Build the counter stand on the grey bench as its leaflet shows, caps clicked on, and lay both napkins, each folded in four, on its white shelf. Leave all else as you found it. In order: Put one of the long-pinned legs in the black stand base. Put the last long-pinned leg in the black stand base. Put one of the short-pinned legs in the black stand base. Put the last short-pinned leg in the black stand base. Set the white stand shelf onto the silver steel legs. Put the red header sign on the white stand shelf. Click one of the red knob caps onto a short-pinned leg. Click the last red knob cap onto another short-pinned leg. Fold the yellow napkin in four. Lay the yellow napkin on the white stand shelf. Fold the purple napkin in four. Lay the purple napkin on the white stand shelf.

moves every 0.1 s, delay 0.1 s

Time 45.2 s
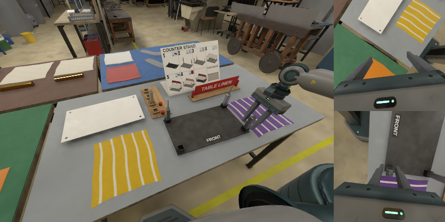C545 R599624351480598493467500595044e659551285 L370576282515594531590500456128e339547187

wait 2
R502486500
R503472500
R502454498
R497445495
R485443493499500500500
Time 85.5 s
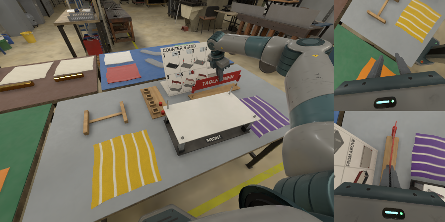C545 R586611433539591516538500407003e604541350 L370576282515594531589500455045e339547186

R457452484500502500500
R454451482500502500500
R454451481499502500500
R455453482499502500500 L501499499
R461458484500502500500
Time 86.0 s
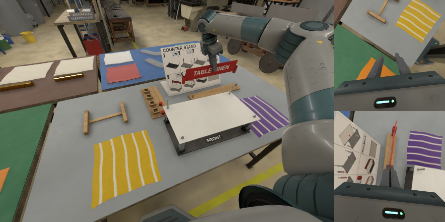C545 R567590426539591515535500406003e598532352 L370576282515594531589500455045e340547186

R468467487e477477503
R480479492500501500500e483481501
R492489495
R499496498
hold
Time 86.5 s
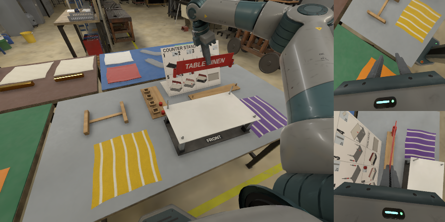C545 R556579422540591514533500406003e590523353 L370576282515594531589500455045e340547186

hold
hold
hold
B496502500
B485506500
L501499497500500500500 B471512500
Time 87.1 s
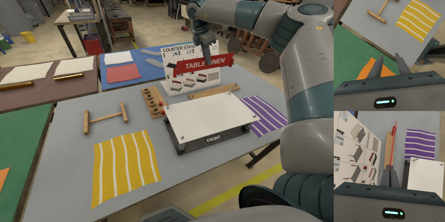C546 R556580422540591514533500406003e590523352 L370576282515594531589500455045e340547185

B458517501
B452519501
B453519501
B461516501
B473511500
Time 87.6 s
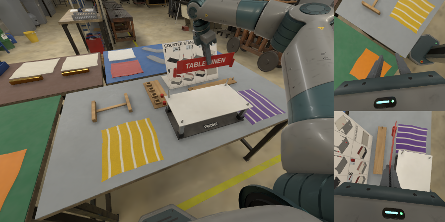C545 R557578422540591515533501406003e590523354 L370576281515594531589500455045e340547187

hold
hold
hold
hold
hold
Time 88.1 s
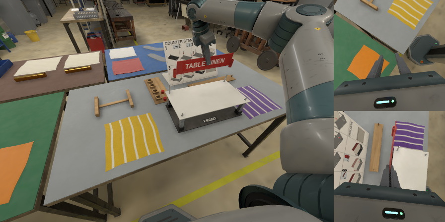C546 R557580423540591513533499406003e589523352 L370576282515594530589500455045e339547186

hold
hold
hold
hold
hold
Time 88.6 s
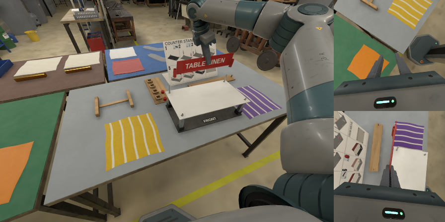C545 R557580423540591514533500406003e590523353 L370576282515594530589500455045e340547186

hold
hold
hold
R491502495
R482506491500501500500
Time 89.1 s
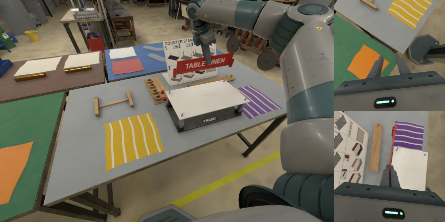C545 R557579422540591514533500406003e590523353 L370576282515594531589500455045e340547186

R475508488500502500500e484499505
R475507488e483493503
R482504491e486492502
hold
hold
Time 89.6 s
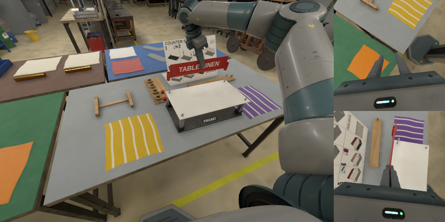C545 R548583419541590513532500405003e585521353 L370576282515594530589500455045e340547186

hold
hold
R501499499
hold
R502499499
hold
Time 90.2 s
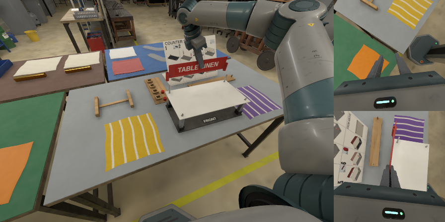C545 R547583418540591513532500405003e585521354 L370576282515594530589500455045e340547186

hold
hold
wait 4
R503499490
R506500483
R508501477
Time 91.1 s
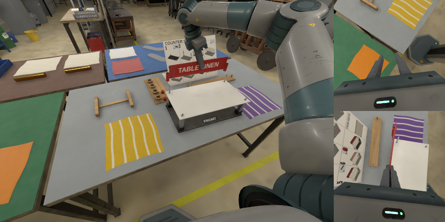C545 R548583417540591513532500405003e586521353 L370576282515594530589500455045e340547186

R508504478
R506507485
R503509492
R501510497
R500509499
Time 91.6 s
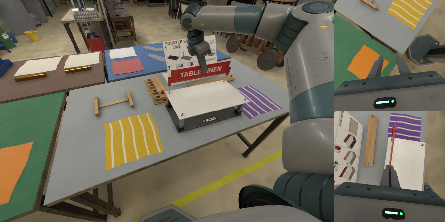C545 R550586410540591513532500405003e592522351 L370576282515594531589500455045e340547186

R501506499
hold
hold
hold
R501503499
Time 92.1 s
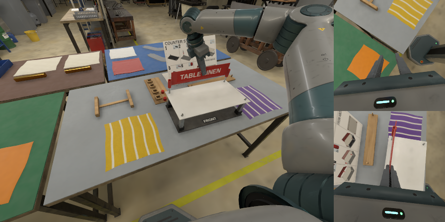C545 R550589410540591513532500405003e592523352 L370576282515594530589500455045e340547186

R501507499
R501512499
R501513499
R501515498
R501515498
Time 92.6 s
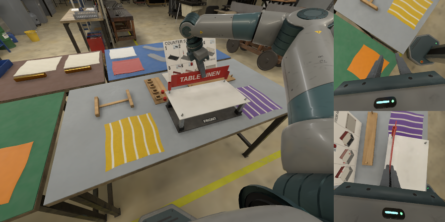C545 R550593410540591513532500405003e592525352 L370576282515594530589500455045e340547186

R501514498
R501511499
R501507499
hold
hold
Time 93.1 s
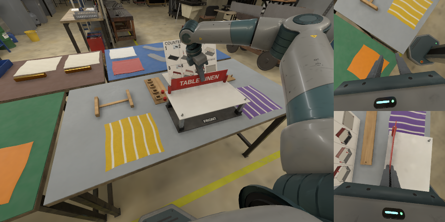C545 R550598410540591513532500405003e593528353 L370576282515594530589500455045e340547186

R501499499
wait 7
R501499499500500500537
hold
hold
hold
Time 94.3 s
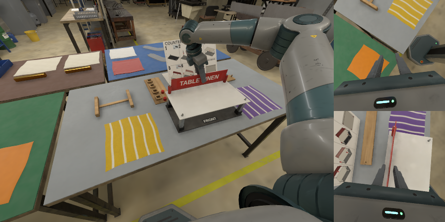C545 R550598410540591513532500405040e593528353 L370576282515594531589500455045e340547186

hold
hold
R501488499
R499476499500500500496
R492460500
R483454501e479472499
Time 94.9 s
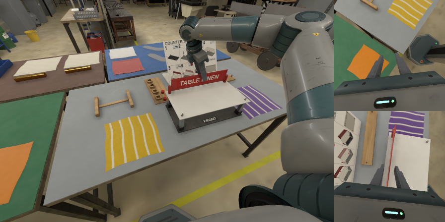C545 R550593410540591513532500405036e593527353 L370576282515594530589500455045e340547186

R466460502500500501500e464469502
R452472504e452476506
R442486504
R439496504
R440507503
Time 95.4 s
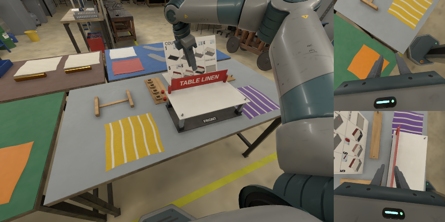C545 R532580412540591513532500405036e578516354 L370576282515594531589500455045e340547186

R442517501500500501500
R446527498
R451536496
R458543495
R465549494
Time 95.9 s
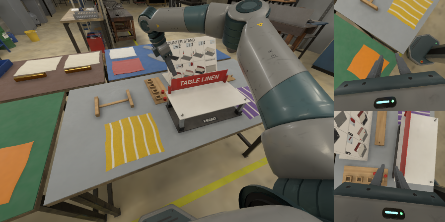C545 R507590412539591512532499405036e555521358 L370576282515594530589500455045e340547186

R471553492
R477554492
R483548492
R488538493
R493523495
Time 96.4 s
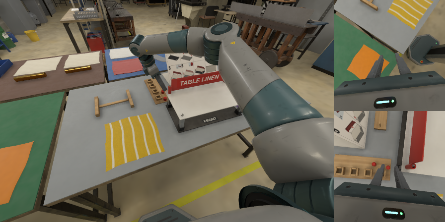C545 R495613409539591513532499405036e543534360 L370576282515594530589500455045e340547186

hold
R500502499
hold
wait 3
R502498499
hold
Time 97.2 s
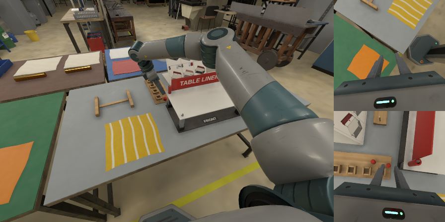C545 R494617408539591513532500405036e541538360 L370576282515594531589500455045e340547186

hold
hold
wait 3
R506508502
R510518504
R512530505
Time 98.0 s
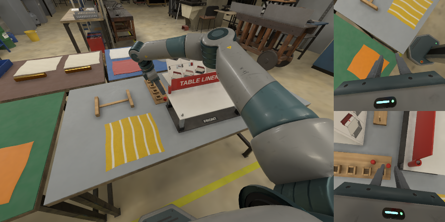C545 R495619409539591513532500405036e542538361 L370576282515594531589500455045e340547186

R510536505
R507535503
R504530501
R502518499
Re497502499
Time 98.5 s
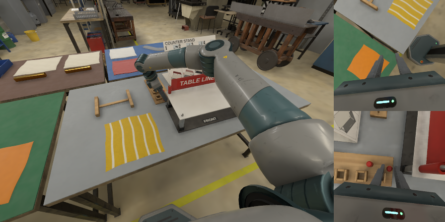C545 R498633410539591513532499405036e543546361 L370576282515594530589500455045e340547186

hold
R501499500500500501464
hold
hold
R501499499
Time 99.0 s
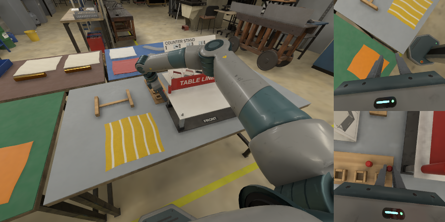C545 R498634410538591513532500405021e543546361 L370576282515594531589500455045e340547186

hold
hold
R501486499
R502471500
R507453504
R514444508
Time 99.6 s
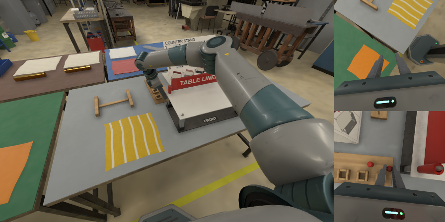C545 R498628410538591513532500405021e543544361 L370576282515594530589500455045e340547186

R521441514
R526442518
R530444520
R531444521
R532444520
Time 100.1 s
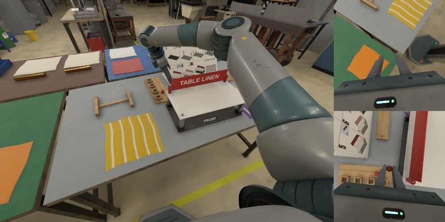C545 R507603418538592513532500405021e550531360 L370576282515594531589500455045e340547186

R534444517
R539447511
R545452504
R552461493
R556470483
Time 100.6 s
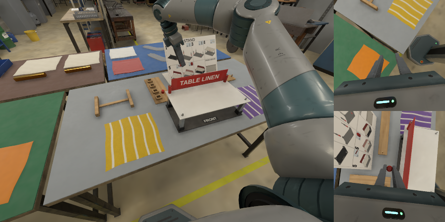C545 R526578423538592513532500405021e564518357 L370576282515594531589500455045e340547186

R557482472
R556492465e563489483
R555501461e564496481
R554507460
R553513460
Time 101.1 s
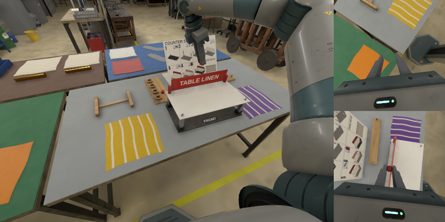C545 R548575411538591514532501405021e587514351 L370576282516594530589500455045e340547186

R552517460
R551522461
R550526462
R549530463e549521473
R548531464e547522471
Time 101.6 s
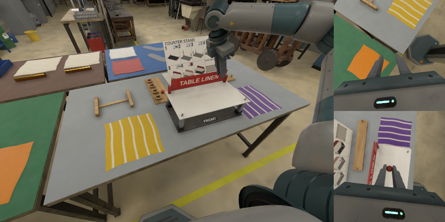C545 R570584395538591513532501405021e613520340 L370576282515594530589500455045e339547186

R547533464e545524469
R545532465
R540529469
R532523475
R520514484
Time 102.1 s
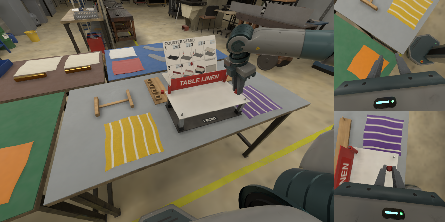C545 R590598379538592513532500405021e636533324 L370576282515594531589500455045e339547186

hold
hold
hold
hold
hold
hold
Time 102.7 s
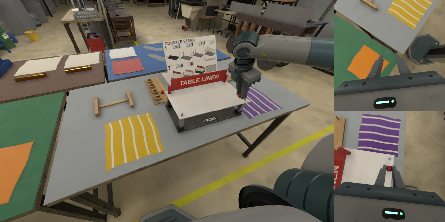C545 R593600377538591513532500405021e638534322 L370576282515594530589500455045e339547187

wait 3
R500500499
hold
hold
R500499499
hold
hold
R510501503
R521503507
R530509510
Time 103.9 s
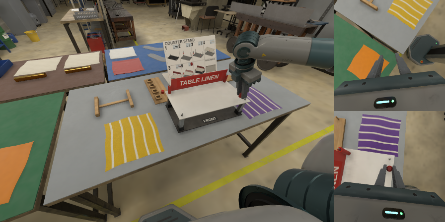C545 R594600378538591513532500405021e638535322 L370576282515594530589500455045e339547186

R531512510
R522514507
R511513503
R503509501
hold
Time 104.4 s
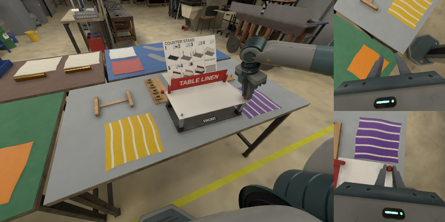C545 R603606382538592512532500405021e642539318 L370576282515594530589500455045e339547186

hold
hold
R500502499
R500504499
R500506499
R500506499
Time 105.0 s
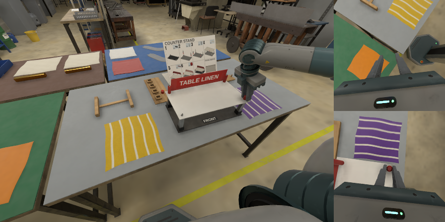C545 R604608382538591513532500405021e642540318 L370576282515594530589500455045e339547187

R500505499
hold
R501504499
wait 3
R501501499e501498499
R501498499e500495499
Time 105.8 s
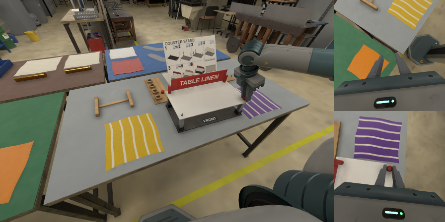C545 R604608382539591513532500405021e642540319 L370576282515594531589500455045e339548187

R501497499e500495499
Re500499500
hold
hold
hold
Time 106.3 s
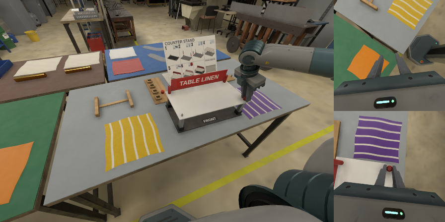C545 R604608382538592513532500405021e642540317 L370576282515594530589500455045e339548186

R500498499500500500515
hold
hold
R500499499
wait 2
R500485499500499500500
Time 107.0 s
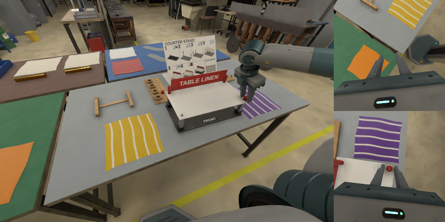C545 R604608382538592513532500405036e642540318 L370576282515594530589500455045e339547186

R496472501500498500500
R483462508500491500500
R468461517499484501500
R454465524498477501500e475474524
R446471529498474502500e470472527
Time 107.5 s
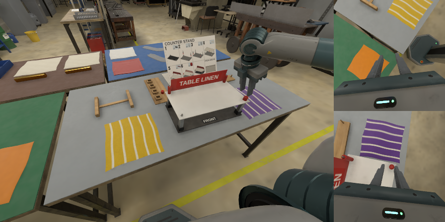C545 R598597385536592516540500409036e639536320 L369576282515594531589500455045e339547186

R443476530498472502500
R442477530498472502500
R442478529498471502500
R442478530498471502500
R441477530498471502500
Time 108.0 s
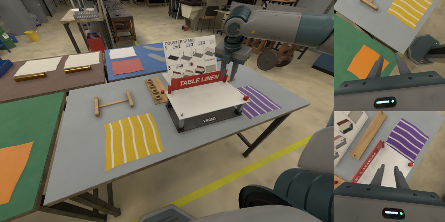C545 R574586398526593525574497433036e626525332 L370576282515594530589500455045e339547186

R441477529498471503500
R441479529498471503500e462486522
R441482528498471503500e461487521
R439490527498469502500
R438500525498467502500
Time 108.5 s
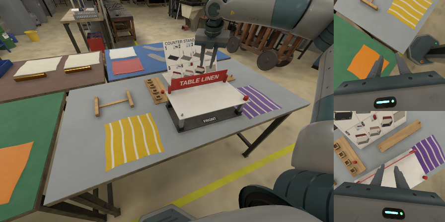C545 R547577411511595529596498471036e610518342 L370576282515594530589500455045e339547186

R441516522498466501500
R445529518498466501500
R451541513498468500500
R456548509498470500500
R460553507498471500500
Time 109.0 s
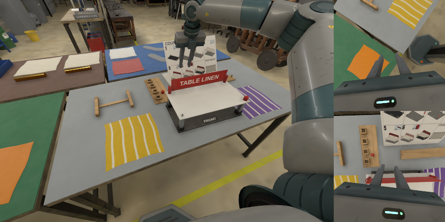C545 R522584420496597526598499522036e593522351 L370576282515594530589500455045e340547186

R461555506498471500500
R462555506498471500500e468531515
R462553505498472500500
R467546504498475499500
R474537503499480499500
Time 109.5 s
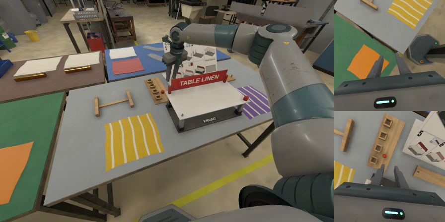C545 R503608423487598517579500562036e579536358 L370576282515594530589500455045e340547186

R484522502500488500500
hold
hold
hold
hold
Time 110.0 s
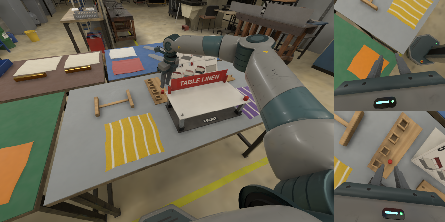C545 R496618424485598514566500575036e572542361 L370576282515594531589500455045e340547186

hold
hold
hold
R502499500
hold
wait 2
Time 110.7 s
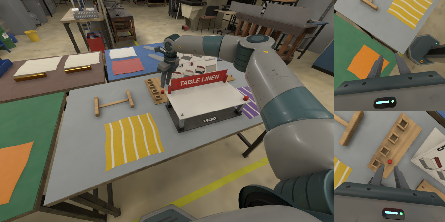C545 R496618424485598514566500575036e572542361 L370576282515594530589500455045e340547186

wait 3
R497508503
R492517508
R490530510
R490536510
R495536506
R498530502
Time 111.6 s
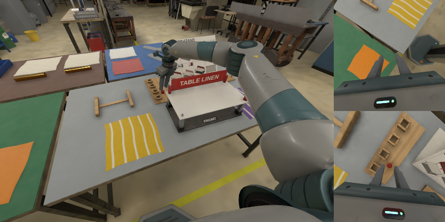C545 R493627428485598513566500575036e566548362 L370576282515594530589500455045e340547186

R501518500
hold
hold
R501499499500500500464
hold
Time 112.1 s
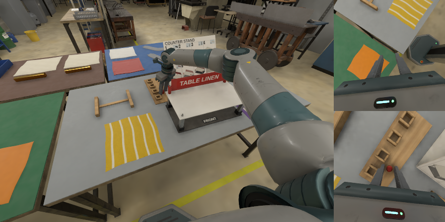C545 R492635428485598514566500575036e564552362 L370576282515594531589500455045e340547186

hold
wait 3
R501486499
R501472498500499500500
R502454496500497501500
R504444491500494500500
